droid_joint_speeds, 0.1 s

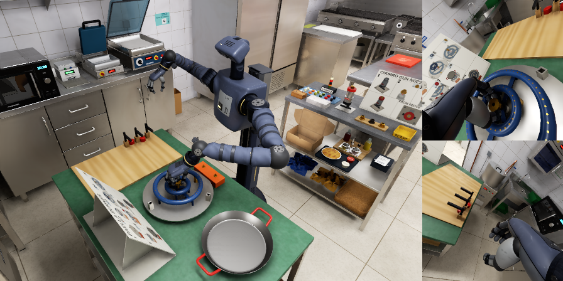R joints 136 103 -102 135 -94 89 -147, 361 -386 1097, 0 0 -100, 100 0 0, 36, tips 15 22 124, 21 72 125, 4 73 126, -13 73 122, -28 75 110. L joints 81 68 -84 112 73 -55 22, 532 265 953, 0 0 -100, -90 44 1, 23, tips 16 -28 124, 24 -66 125, 6 -66 124, -10 -41 58, -21 -41 53. Torso joints 674. Base. Camera 854 1087 1819, -42 -69 -59, -86 51 2

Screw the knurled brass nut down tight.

[0.00, 0.00, -0.01, -0.01, 0.00, -0.01, -0.01, 0.63, 0.000, 0.000, 0.000, 0.000, 0.000, 0.000, 0.000, 0.000, 0.000, 0.000, 0.000, 0.000, 0.000, 0.000, 0.000, -0.03, -0.02, 0.04, -0.13, 0.35, 0.04, -0.70, 0.91, 0.000, 0.000, 0.000, 0.000, 0.000, 0.000, 0.000, 0.000, 0.000, 0.000, 0.000, 0.000, 0.000, 0.000, 0.000, 0.000, 0.000, 0.000, 0.00]
